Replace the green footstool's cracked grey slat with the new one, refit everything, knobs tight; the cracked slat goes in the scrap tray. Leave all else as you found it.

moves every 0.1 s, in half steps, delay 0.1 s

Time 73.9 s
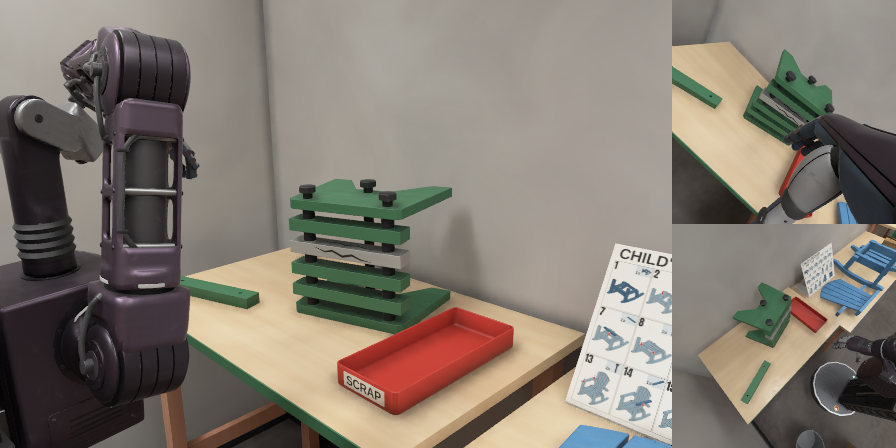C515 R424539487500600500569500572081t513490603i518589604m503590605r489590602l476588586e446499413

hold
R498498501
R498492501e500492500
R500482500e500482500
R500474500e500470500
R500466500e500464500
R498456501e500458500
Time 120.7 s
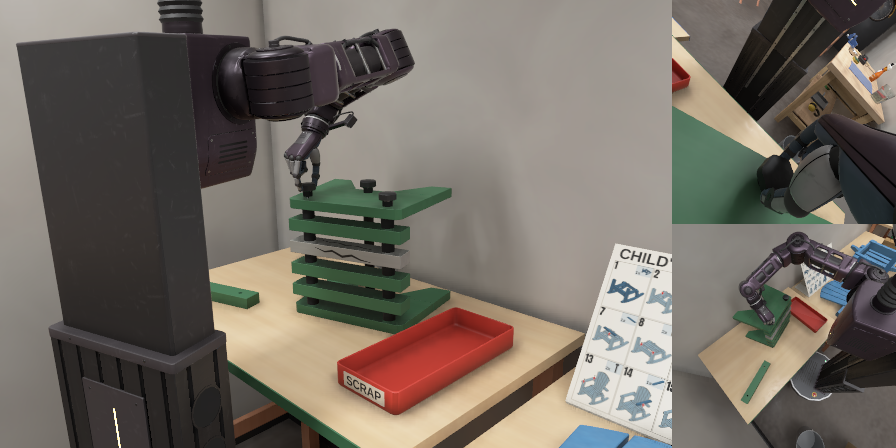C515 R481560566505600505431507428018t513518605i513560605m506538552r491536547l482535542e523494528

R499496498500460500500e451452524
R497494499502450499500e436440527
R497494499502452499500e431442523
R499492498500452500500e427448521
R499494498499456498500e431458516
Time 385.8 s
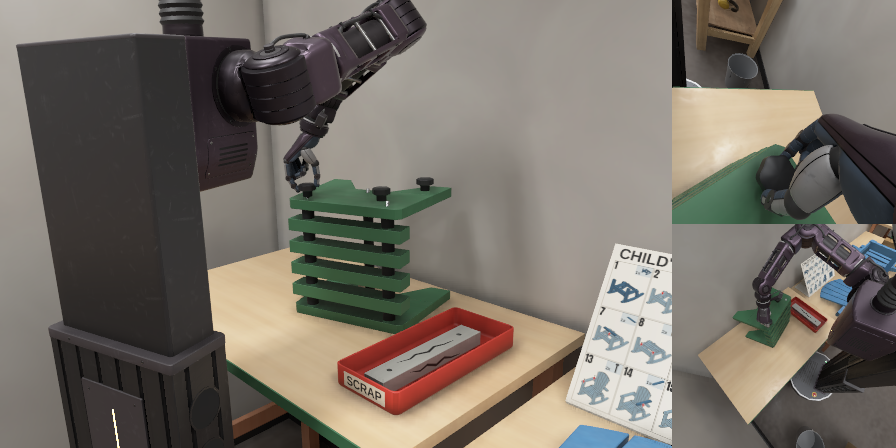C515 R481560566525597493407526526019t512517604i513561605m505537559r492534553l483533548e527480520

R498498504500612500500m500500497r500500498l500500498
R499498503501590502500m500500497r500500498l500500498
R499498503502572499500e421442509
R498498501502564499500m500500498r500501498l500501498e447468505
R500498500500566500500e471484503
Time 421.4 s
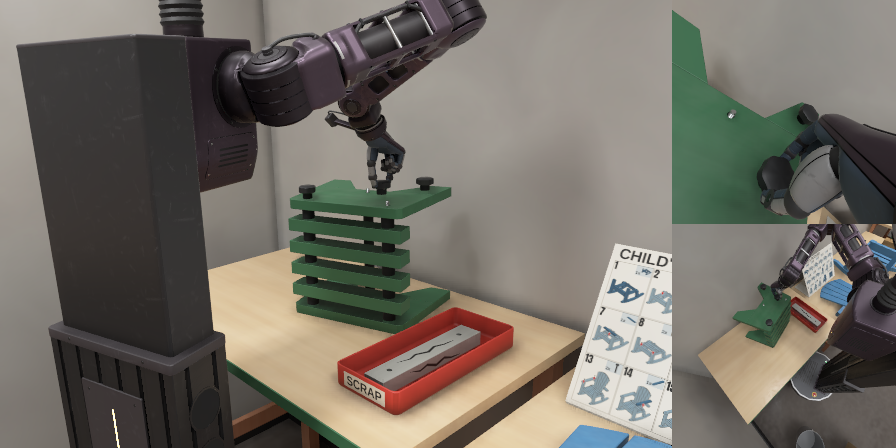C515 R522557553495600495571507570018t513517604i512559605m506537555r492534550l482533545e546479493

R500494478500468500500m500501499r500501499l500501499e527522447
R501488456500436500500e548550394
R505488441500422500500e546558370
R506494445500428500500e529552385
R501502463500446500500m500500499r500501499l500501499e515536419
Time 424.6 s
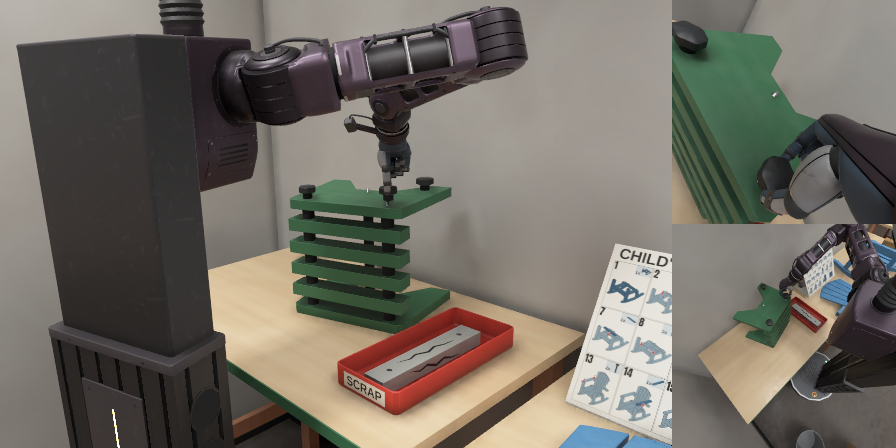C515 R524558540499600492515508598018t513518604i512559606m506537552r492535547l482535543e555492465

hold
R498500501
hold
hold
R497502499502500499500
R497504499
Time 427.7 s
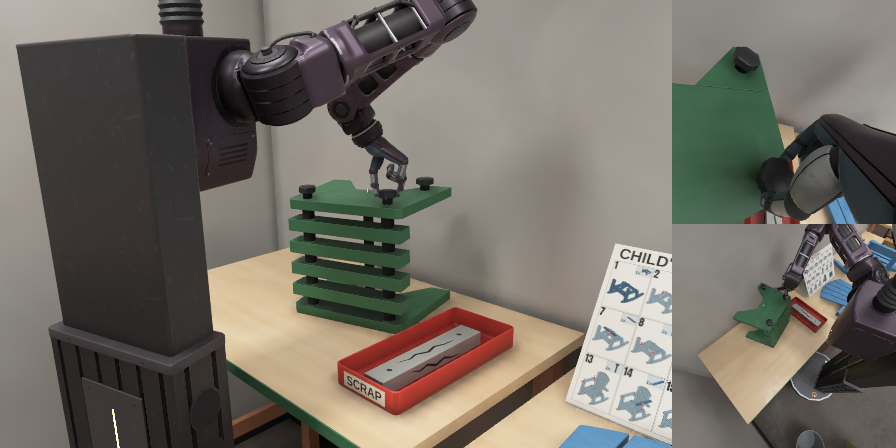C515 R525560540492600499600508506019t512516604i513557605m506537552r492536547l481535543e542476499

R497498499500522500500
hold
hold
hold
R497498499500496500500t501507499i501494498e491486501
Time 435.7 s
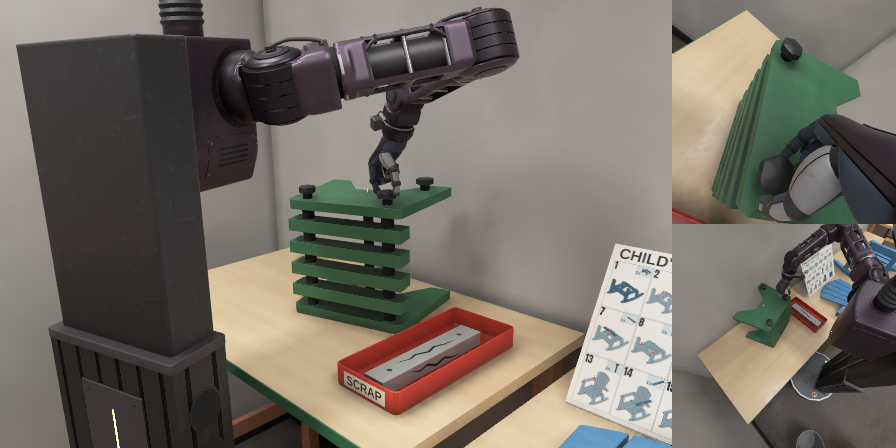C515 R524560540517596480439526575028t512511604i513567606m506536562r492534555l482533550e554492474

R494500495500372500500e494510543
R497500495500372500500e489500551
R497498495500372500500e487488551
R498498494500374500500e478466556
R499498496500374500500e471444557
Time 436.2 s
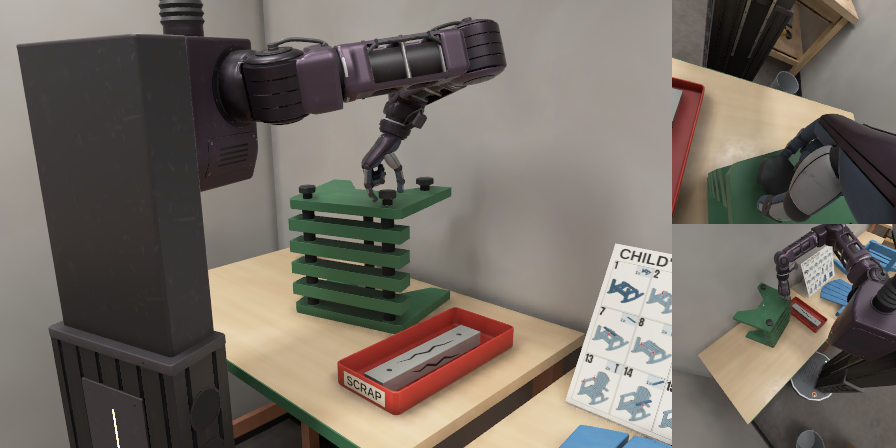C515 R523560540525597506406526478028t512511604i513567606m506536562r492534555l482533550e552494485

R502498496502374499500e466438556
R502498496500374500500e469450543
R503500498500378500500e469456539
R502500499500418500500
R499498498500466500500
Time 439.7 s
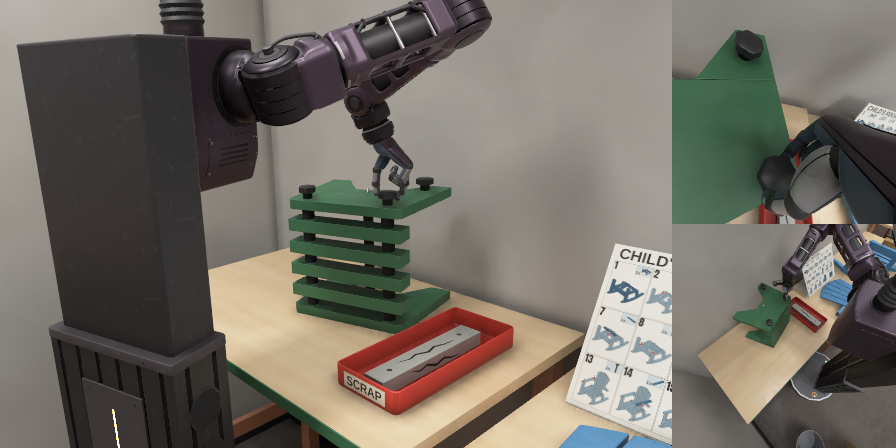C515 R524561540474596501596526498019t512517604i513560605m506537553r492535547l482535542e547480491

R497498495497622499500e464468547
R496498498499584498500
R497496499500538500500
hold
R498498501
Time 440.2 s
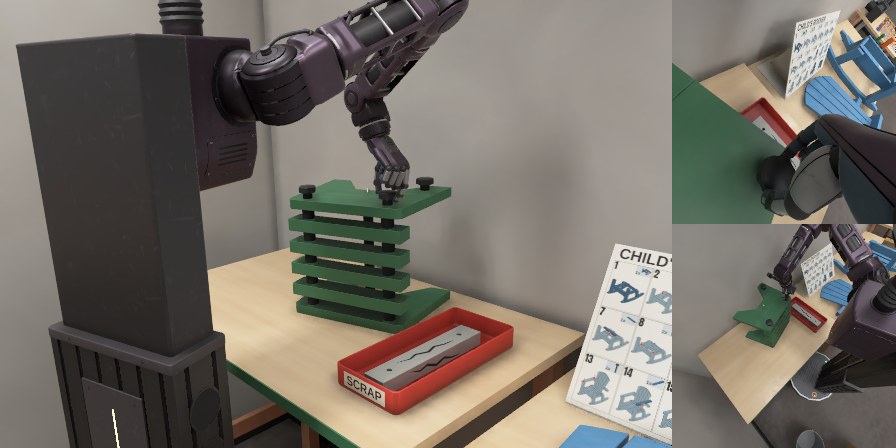C515 R524561540480597517572526436019t512517604i513560605m506537553r492535547l482535542e540473500

hold
R498498501500498500500t502507499i501493499
R498498501500494500500t500501500i500499500
R498498501500470500500t500498500i500502500
R499498503500428500500t500496500i500504500e503494486
R501498504500392500500t500496500i500504500
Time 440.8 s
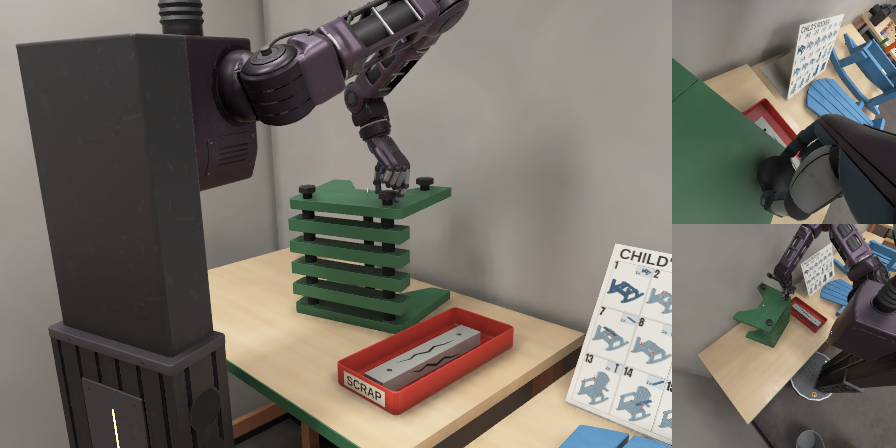C515 R524561540479597516577526442021t512516604i512562606m506537553r492535547l482535542e540473499

R498498504500376500500
R495498503500372500500m500500502r500500501l500500501e536526443
R495500503500374500500e549552430
R496500505500376500500m500499504r500499503l500499503e550568421
R495500503500374500500i500501500m500500505r500499503l501498504e541570423
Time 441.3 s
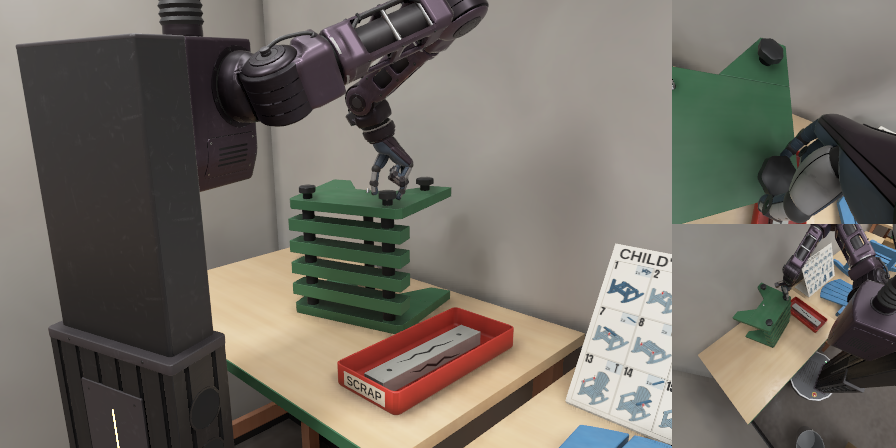C515 R524560540475596490589527536027t512512604i512566606m506537555r492535548l482535543e547477488

R494500502500374500500m500500505l500499503e530564431
R493500500500376500500m500500504r500500505
R493500500502374499500r500500504l500500501
R491498501503376501500m500500502l500500501
R493498500500378500500l500500501
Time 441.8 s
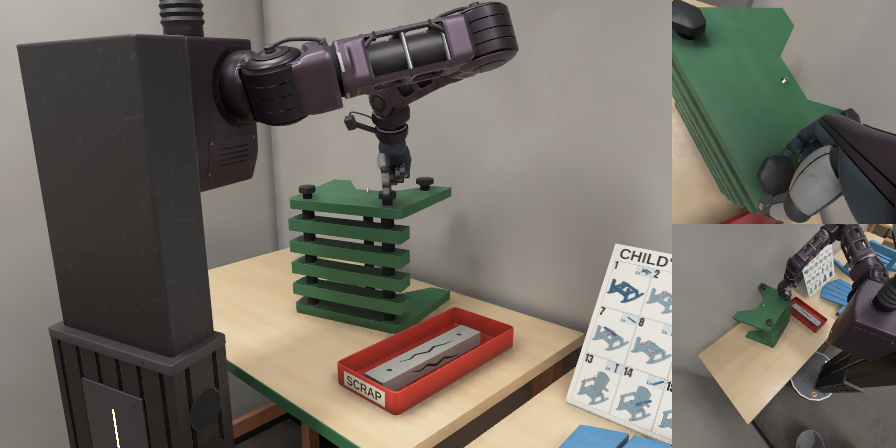C515 R524561540498596474509527596027t512512604i512567605m506537561r492534554l481534547e554489474

R494500499500380500500r500500501l500500501e503524505
R494500499500378500500l500500501
R495500496500376500500l501499502
R494498495500374500500
R494500495500374500500e491504547
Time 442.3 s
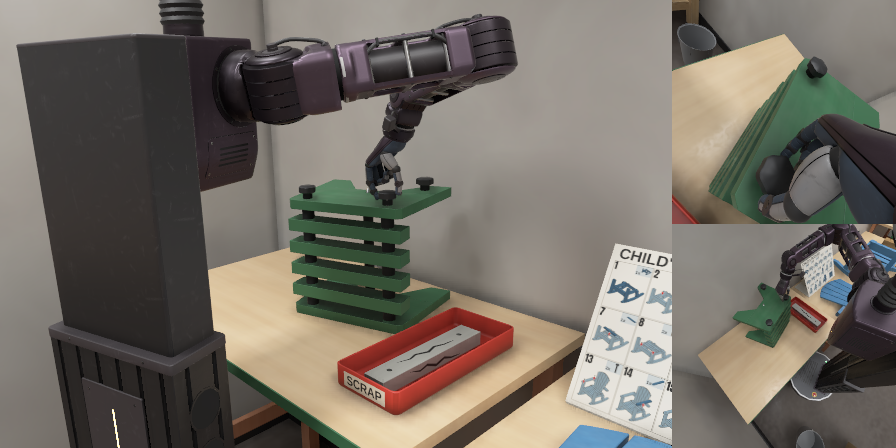C515 R524561540522596485420526554027t512512604i512567605m506537562r492534555l482533549e554494476

R497500495500374500500e488494552
R498498497502372499500e481470557
R499500496500372500500e475454559
R501498494500374500500e469444558
R502498496500374500500e469452550
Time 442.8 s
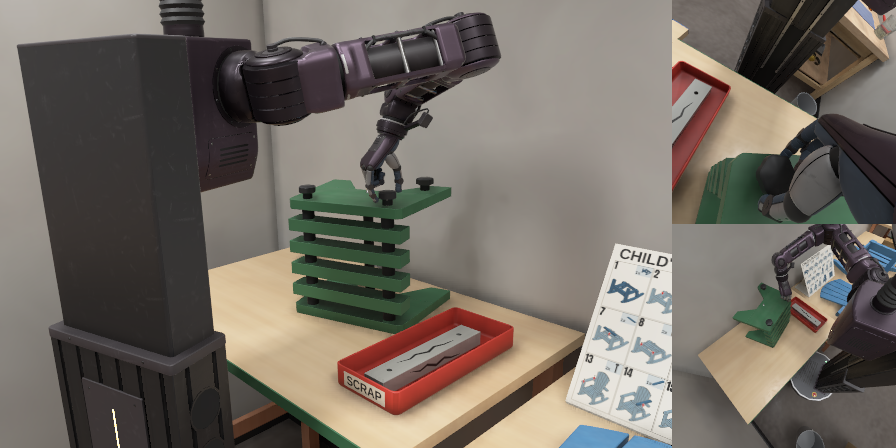C515 R523561540523597513416526453027t512512604i512567605m506537562r492534556l482533550e550490489

R502498496500374500500e468450542
R502500496500388500500e472462534
R501498497500434500500
R497500499500474500500
hold
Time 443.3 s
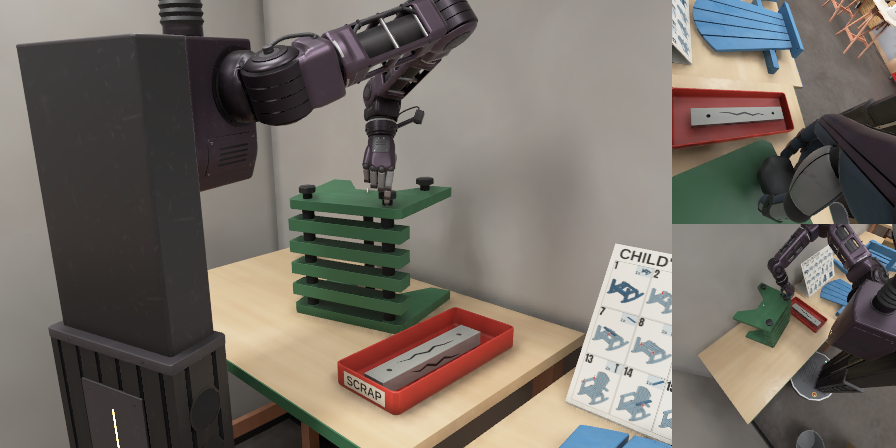C515 R524561539502597526489526404027t512512604i512567605m506537562r492534556l482533550e544480499

hold
R497498499500504500500t500502500i500497500
R497498499500506500500t500505500i500495500
R497498499502508499500i500495500
R497498499502516499500t500504500i500494500
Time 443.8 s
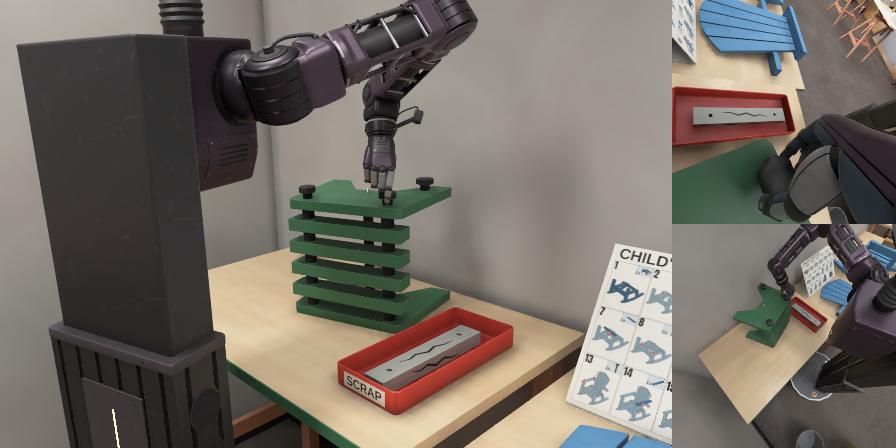C515 R524561539502597526489526404024t512514604i512564606m506537562r492534556l482533550e544480499

R496498501500554500500t500504500i500497500
R494500502500596500500t501502500i501496499e509502484
R492500503500620500500t502507499i501491498m500500498r500500498l500500499
R493498505500624500500t502512498i501486497m500500497l500500498e521516461
R493498505500626500500t502513498i501486497r500500497l501500498e531538447
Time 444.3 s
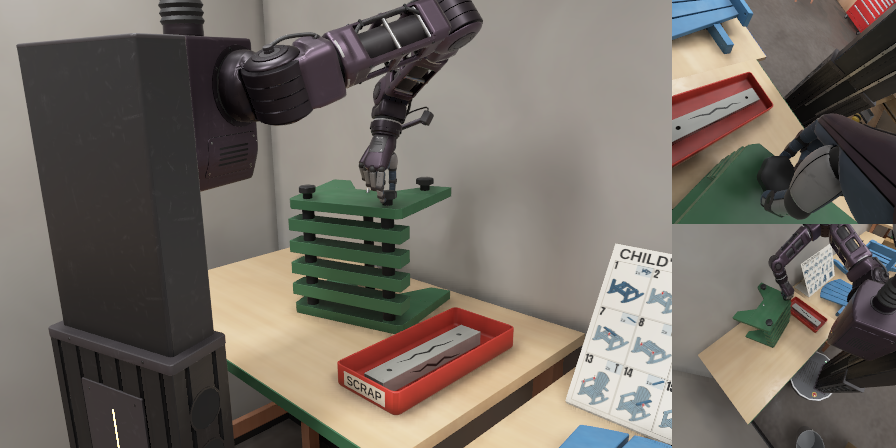C515 R524561540516596520439526426020t512517604i513561605m506537562r492534555l482533550e545481495

R495500506500626500500t501513497i501485496m500500497l501500498e533544438
R496500505500626500500i502485497r500500498l501501498e527534437
R497498507500626500500m500500497r500500498l500500498e521524439
R499498506500624500500r500500498l500500498
R501498504500626500500e508504455
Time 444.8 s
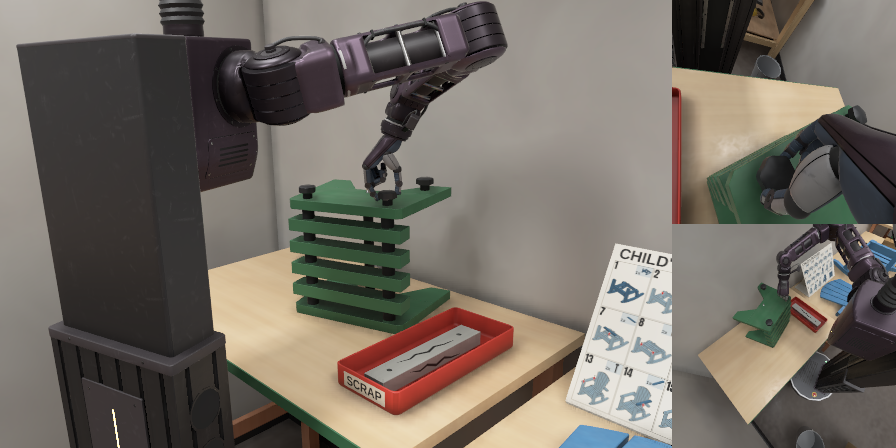C515 R524561540526596494406526521019t512517604i513561605m506537557r492534552l483533546e552489482

R501498504500624500500m500500498r500500498l500500498
R502498503500622500500e506506469
R501498502500622500500e505520479
R503500501500624500500t502513497m500501498r500501498l500501499
R503498501500626500500
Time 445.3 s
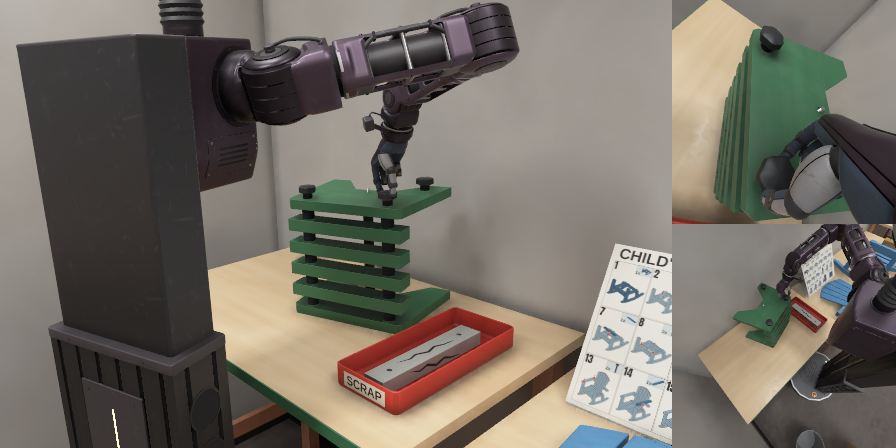C515 R524561540507596475474526593019t512517604i513561606m506537555r492534549l482533544e554490473

R503498501500628500500
R502498499499628498500e492490542
R501498497499626498500e488476552
R501498497500626500500e473450567
R499498496500628500500t503514497r499501499l500501500e462432572
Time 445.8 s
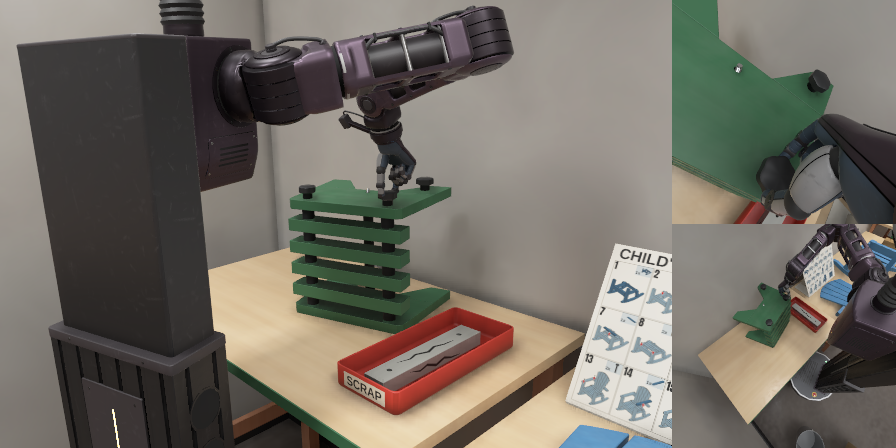C515 R524561540481596482571526566020t512517604i513560606m506538553r492535548l482534543e553489480

R498498494499628498500e456432574
R497498495499628498500e456444567
R497498495500628500500e457454557
R495498496500622500500e466470543
R496498498498584501500
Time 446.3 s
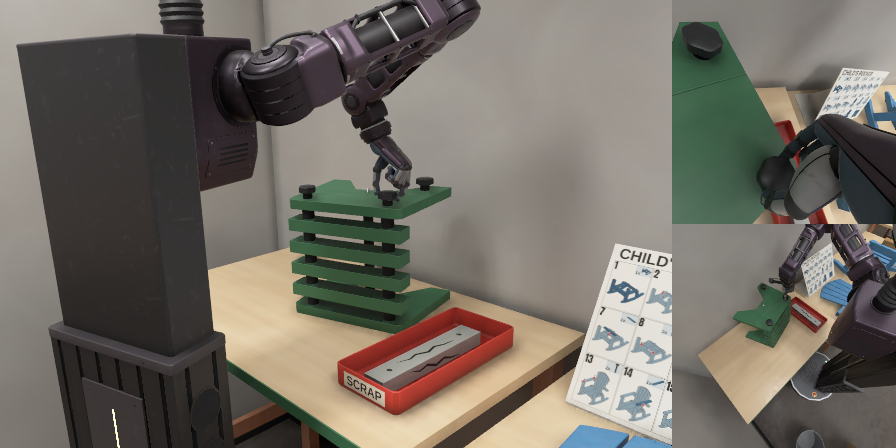C515 R524561540476597509591526467020t512517604i513560606m506538553r491536547l482535543e543475497

hold
R497498499501508502500
hold
hold
hold
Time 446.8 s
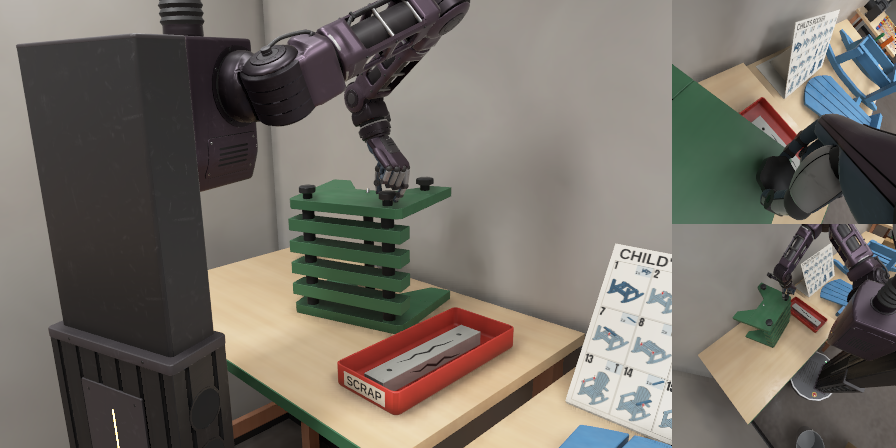C515 R524561540481597517572526436020t513517604i513560606m506538553r491536547l482535543e541474500

R498498501500496500500t501508499i500492498
R498498501500486500500t500501500i500499500
R499498503500446500500t500498500i500502500
R499498506500404500500t500496500i501504500e508492477
R498500504500378500500t500495500i501506500m500499502r500500501l500500501
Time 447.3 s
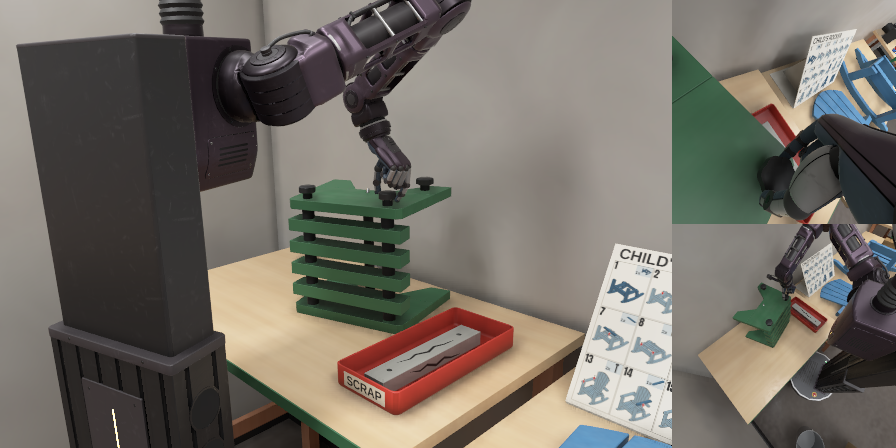C515 R524561540477597512586526456022t513515604i513562606m506538553r491536547l482535543e541474499

R495500503500374500500i500505500m500499505r500500503e526510453
R495498503500374500500r500499503l501498504e540534435
R496498505500372500500t500501500i499500500m500500505r500499505l500499503e549560423
R495500503500374500500t500501500m500500505l501499504e548576418
R495500503500374500500l500499503e539574422
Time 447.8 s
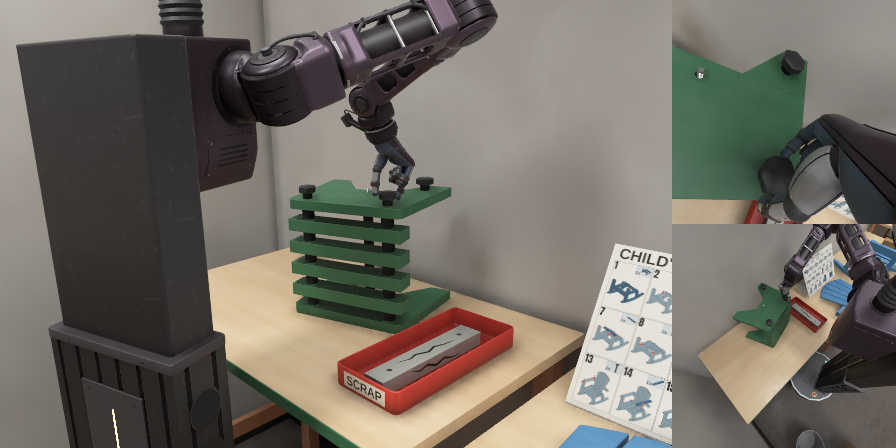C515 R524561540479597484578526557028t513512604i513568606m506537559r491534552l482534546e548479486

R494500502500376500500r500500502l501499502
R493500500500374500500l500500501
R491500501500376500500l500500501
R493500500500378500500r500500501
R494500499500378500500
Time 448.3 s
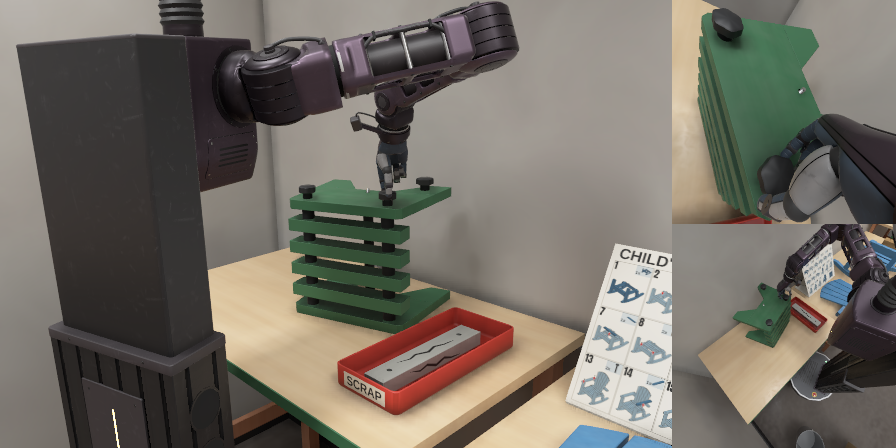C515 R524561540504596474486527595027t513512604i512567606m506537562r491534554l482533549e554489474

R493498497500380500500
R493498497501376502500
R495500496500374500500
R497500495500372500500e496516539
R497500495500372500500e490500548
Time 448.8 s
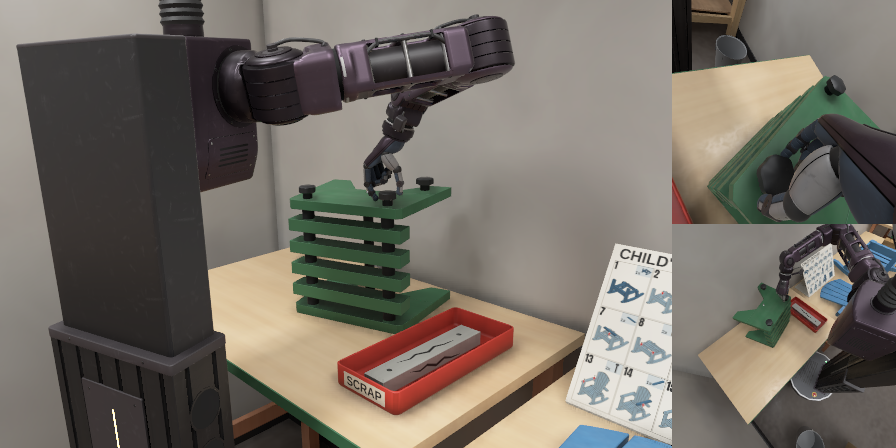C515 R524561540525596491409526533027t513512604i512567606m506537562r491534555l482533550e554494478

R497498495500372500500e484486555
R497498495500372500500e480472555
R499498496500372500500e474454554
R502500496500374500500e469446553
R502500496500374500500e467446547
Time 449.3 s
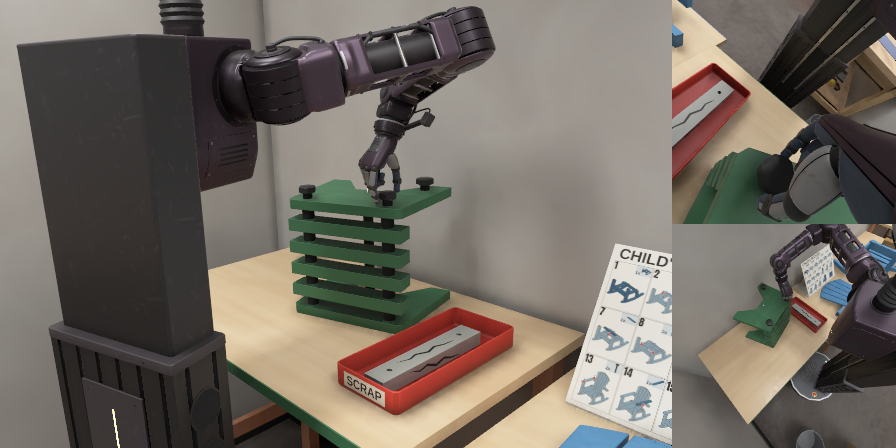C515 R524561540519597518430526433027t513512604i512567606m506537562r491534555l482533550e550489491

R502498496500376500500e472458534
R501498497500414500500
R500498500500460500500
hold
hold
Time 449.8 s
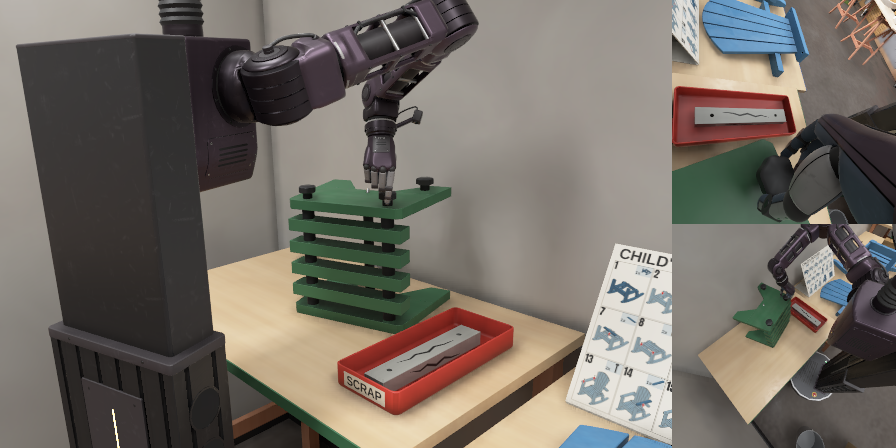C515 R524561539502597526492526404027t513512604i512567606m506537562r491534555l482533550e544481498

hold
R494500499500502500500t500505500i500495500
R494500499500504500500
R497500499500508500500t500505500i500494500
R497500499502518499500t500504500i500494500
R496500501502556499500t500501500i500496499
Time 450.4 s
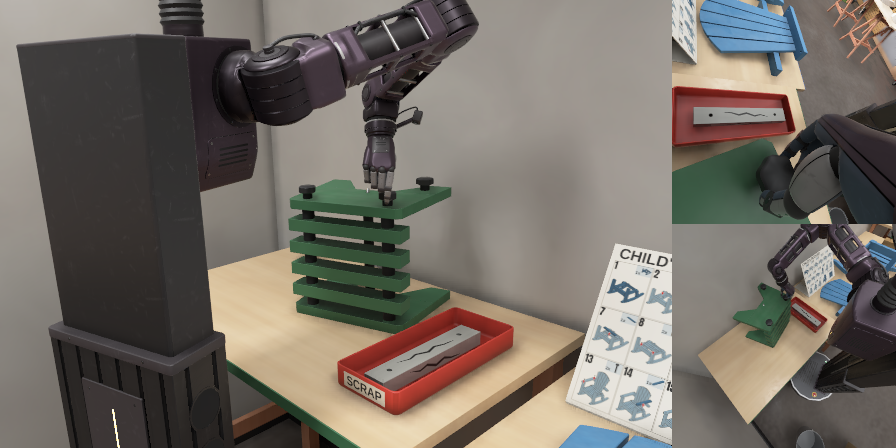C515 R524561540502597526489526404021t513516604i512563606m506537562r491534555l482533550e544481498

R493498500500596500500t501506499i501491498m500500499r500500499e509502482
R494498502500620500500t502512498i502487497m500500497r500500498l501500498
R493498505500626500500t502514497i502486497
R493498505500626500500t502514497i502485497m500500497r500500498e528526449
R495498503500626500500m500500497r500500498l501501498e531538440
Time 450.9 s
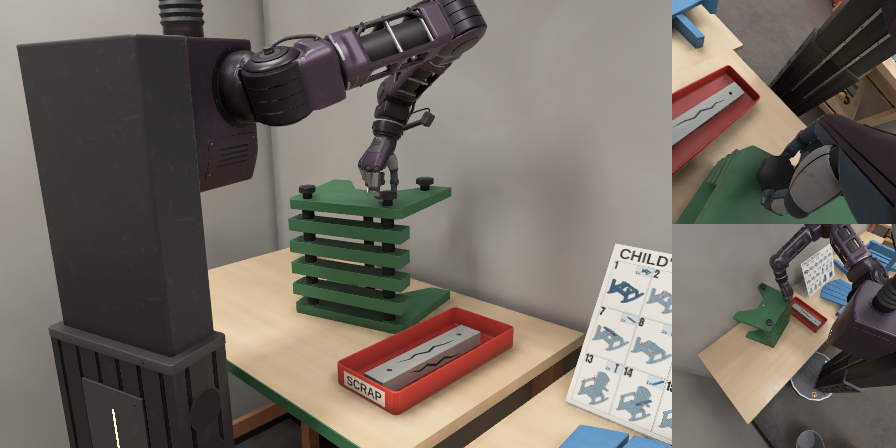C515 R524561540521596516424526440019t512517604i513561605m506537559r491534553l482533548e547483493

R496498505500626500500r500500498e529538436
R498498504500624500500i501485496m500500497r500500498l500500498
R498498504502626499500e514510444
R498498504502626499500t503513497m500500498r500500498l500500498e510512452
R501498504500624500500
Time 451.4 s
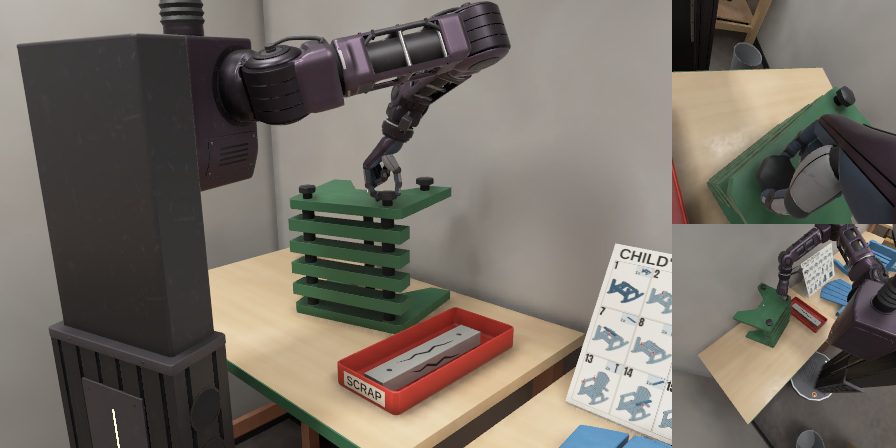C515 R524561540524596489413527541019t512518604i513561606m506537555r491534551l482533546e553489479

R501498502501622502500t503514497m500501498r500501498l500501498e504506471
R501498502500624500500e507524475
R501498502500626500500
R503498501500628500500r500501498l500501499
R502498499500628500500
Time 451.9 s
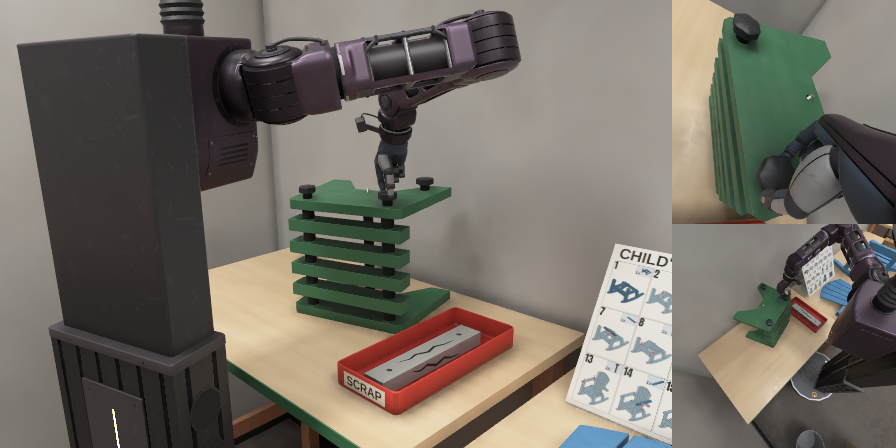C515 R524561540502596474494526596019t513517604i513560605m506538553r492535548l482534543e555493473

R501498497500626500500e493488536
R501498497499626498500e486466554
R498498497499628498500e471438574
R498498497497626499500e460426579
R499498496497628499500e453426576
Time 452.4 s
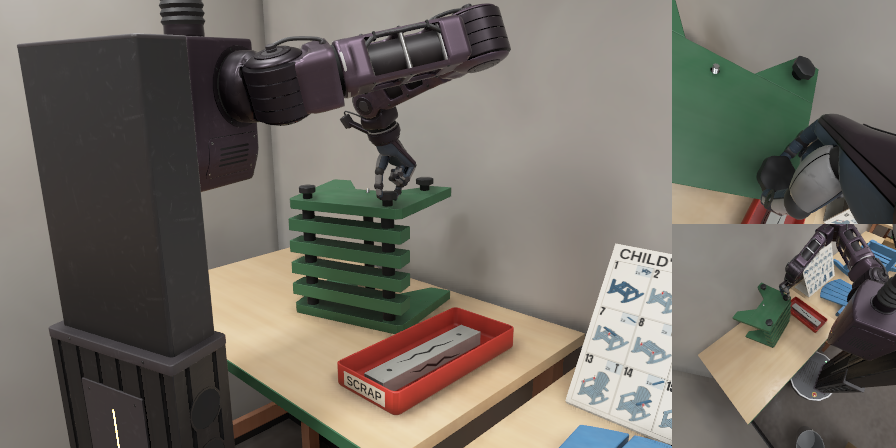C515 R524561540477596487583526549019t512518604i513561605m506538553r492536547l482535543e552487483

R498498494497628499500e455444568
R497498495499628498500e461462556
R497498495497622499500e463468548
R495498496497584499500
R496496498497538499500
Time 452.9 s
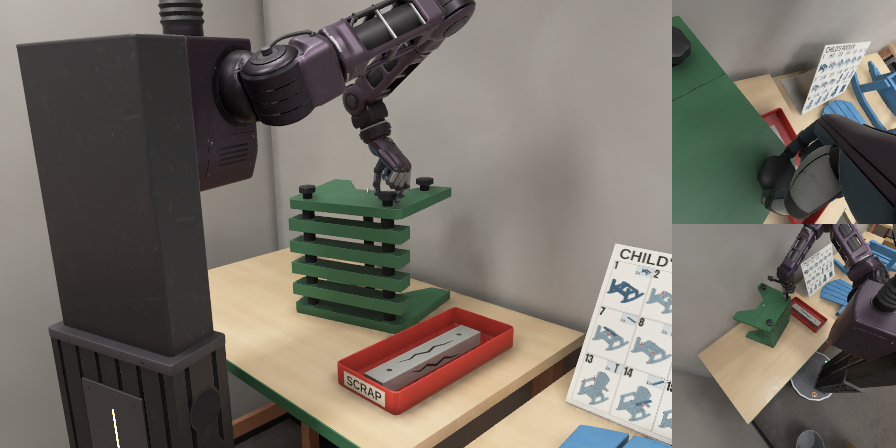C515 R524561540477596515582527449019t512518604i513560605m506538553r492536547l482535543e541474498

hold
hold
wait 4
R497496499
hold
hold
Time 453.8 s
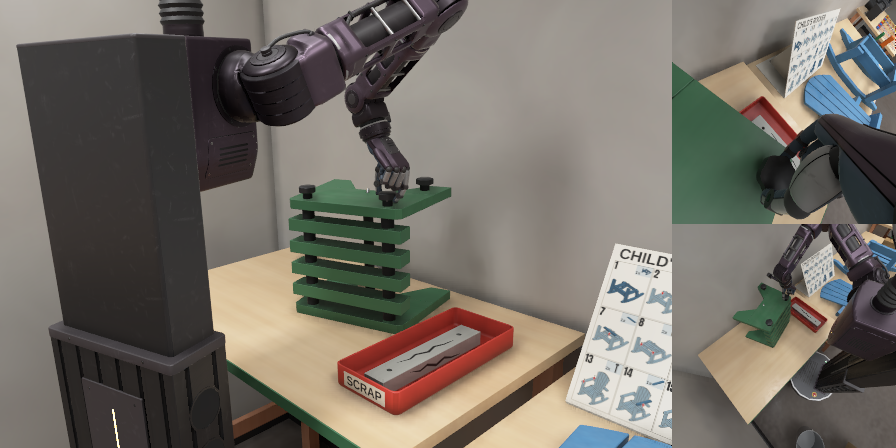C515 R524561540480597517572526436019t513517604i513560605m506538553r492536547l482535543e540473500

R497496499500496500500t503511498i501489498
R497496499500484500500t501504499i500496499
R499496503502446499500t500499500i500501500e502492489
R501498504502404499500t499497500i500503500
R498498504500380500500t499495500i501504500
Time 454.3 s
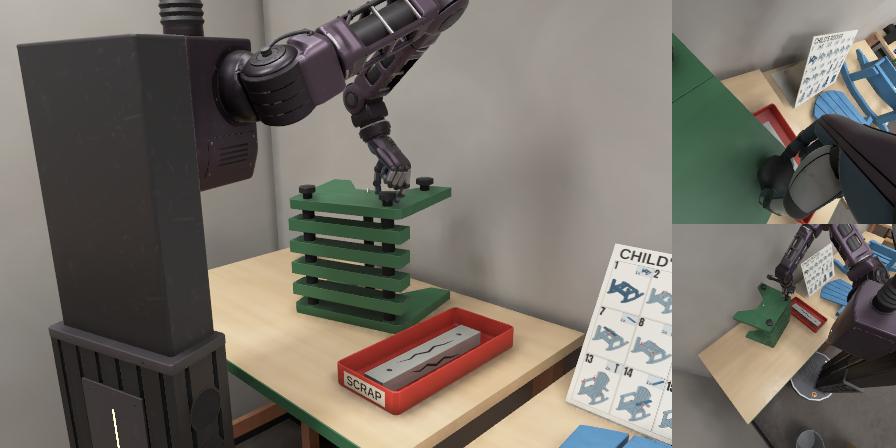C515 R524561540477597512586526456021t514516604i512562605m506538553r492536547l482535543e540473499

R497500502500374500500e531516450
R495500503500374500500t499497500i500502500e544538433
R495500503500374500500t500499500i500501500m500499502r500500501l500500501e553566419
R495498503500374500500m500499505r500499503l500499503e548576418
R495498503500374500500l501498505e539574422
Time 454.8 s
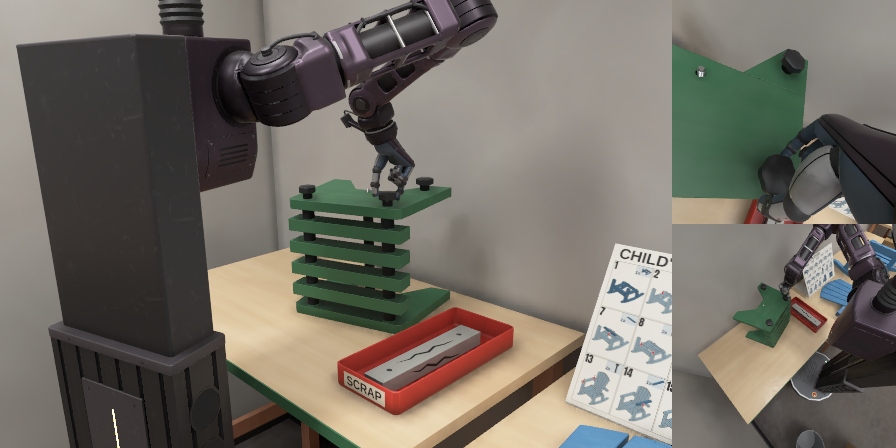C515 R524561540479596484579526556028t513512604i513566605m506537554r492536547l481535543e548479486

R492500503500374500500m500500505r500499505l500499503
R494500502500376500500m499500505l500500501
R491500501500376500500r500500503l500500501
R493500500500378500500
R494500499500380500500m500500501r500500502e505524497
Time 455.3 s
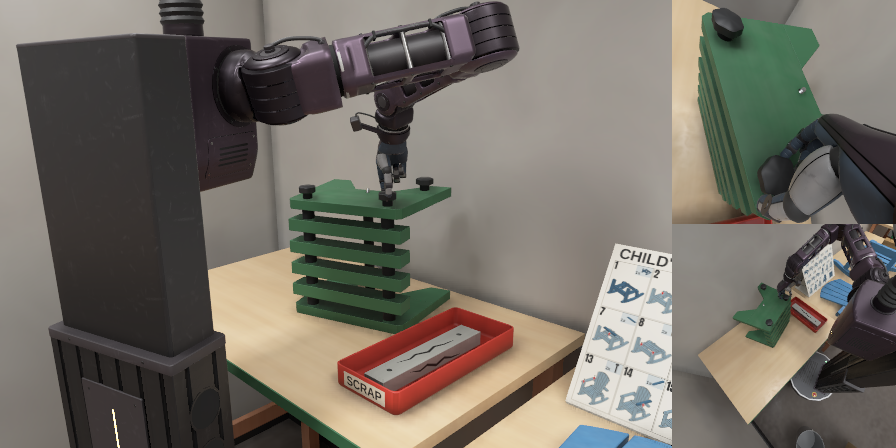C515 R523561540504596474486527595028t513512604i513567605m505537562r492534553l482533547e554489474

R496500498500380500500l501500501
R495500496501378502500l500500501
R492498496501374502500r500499501l500500501
R494498495500374500500l500500501e495506538
R497500495502372499500e490496548
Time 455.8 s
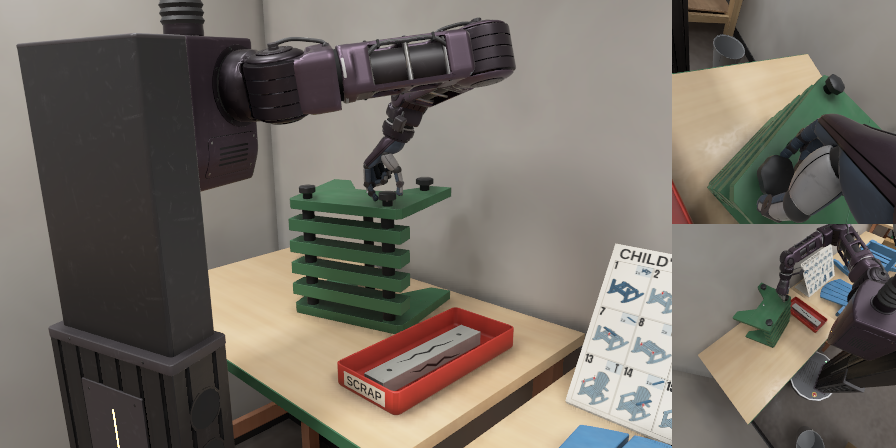C515 R523561540524597491410526534028t513512604i513567605m505537562r492534555l482533549e554495477

R498500497502374499500l501500501e487488551
R497500495500374500500e479470558
R499498496500374500500e472448558
R502498496500374500500e468444556
R502498496500374500500e469450546
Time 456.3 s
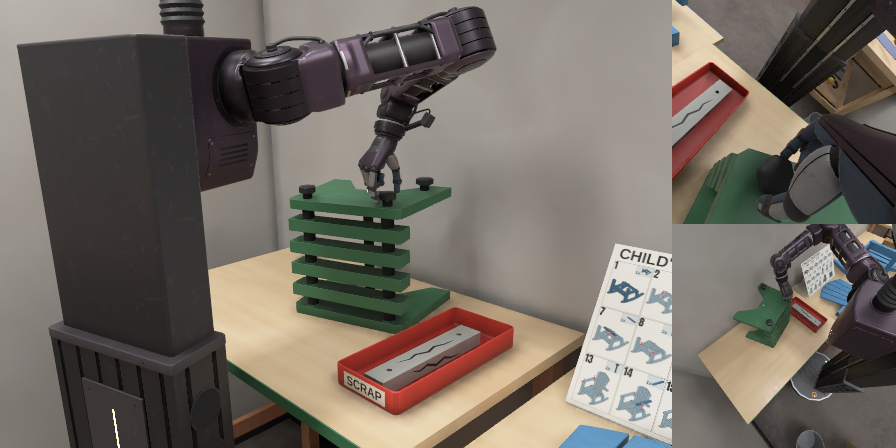C515 R523561540519597518429526435028t513512604i513567605m505537562r492533555l482533550e550489491

R502498496499378498500e469454539
R502498499499414498500e477466526
R500498500500460500500
hold
hold
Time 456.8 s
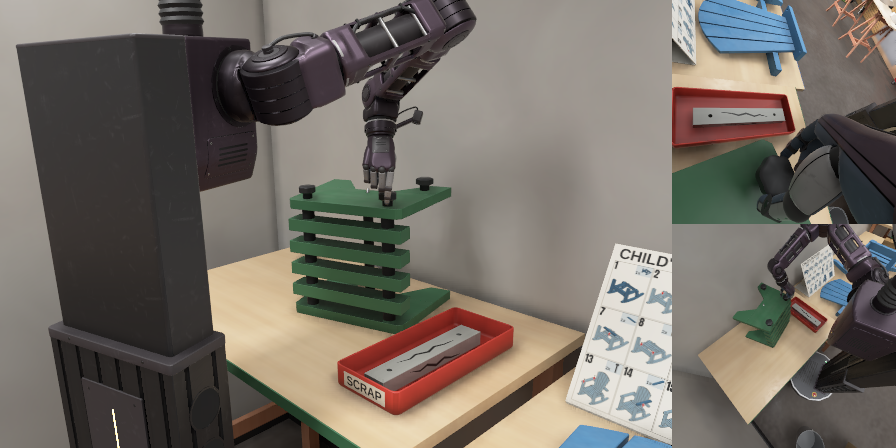C515 R524561539502597525490526404028t513512604i513567605m505537562r492533555l482533550e543480499

R497500499
hold
hold
R496500501
hold
hold
R497500499
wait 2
Rt500505500i500495500
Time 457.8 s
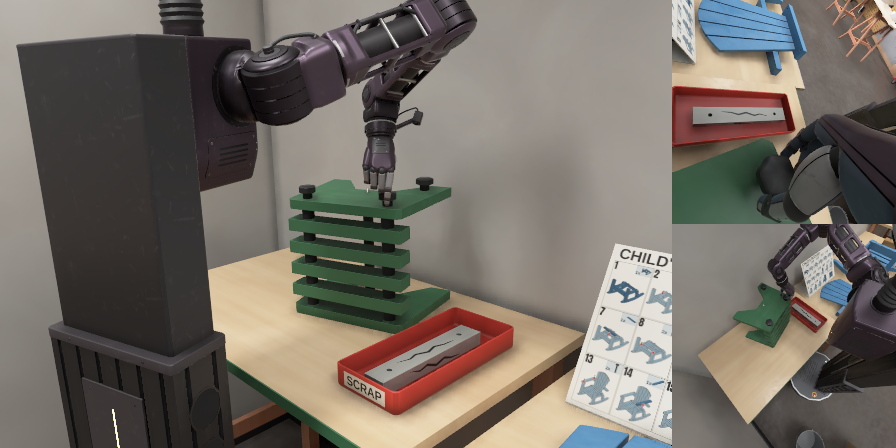C515 R524561539502597526489526404028t513512604i513567605m505537562r492533555l482533550e543480499

R497498499500504500500
R497498499500508500500t500505500i500495500
R497498499502516499500t500504500i500495500
R494500499502552499500t500499500i500499500e503498493
R493500500500590500500t500504499i500494499
R494498502500612500500t502510498i501490498m500500497r500500498l500500498
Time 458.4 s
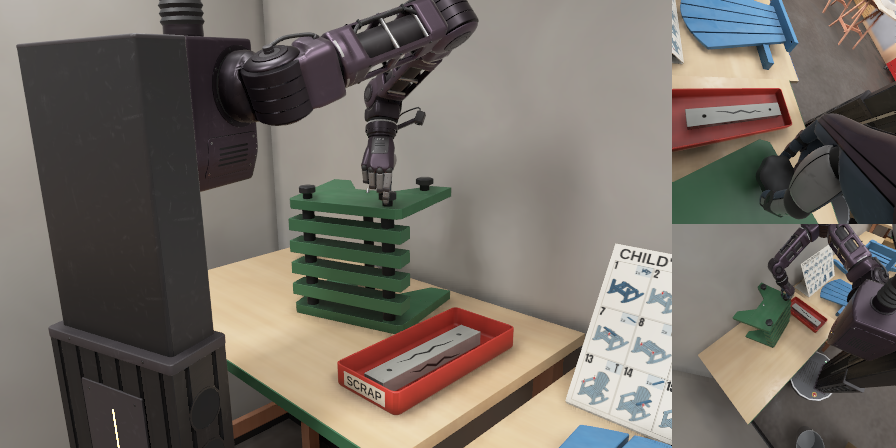C515 R524561539507596525473526407021t512516605i513562606m505537562r492533555l482533550e544480498

R495498503500616500500t502515497i501486497e523520462
R495498503500618500500r500500497e531536450
R495498503500618500500i502485497m500500497l500500498e534546440
R495498503500618500500r500500498e527534440
R495498503500620500500m500500497r500500498l501500498e521524442
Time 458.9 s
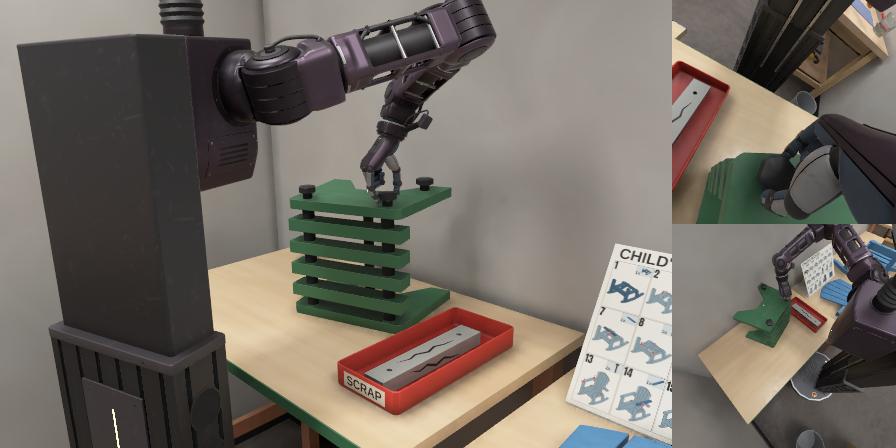C515 R524561540525596508407526473019t512517604i513561605m505537559r492533553l482533547e550486488

R498498504500618500500e516516445
R499498503500618500500t504514497m500500498r500500498l500501498
R499498503502618499500e508506458
R499498503502614499500m500500498r500500498l500500498
R498498501501594502500
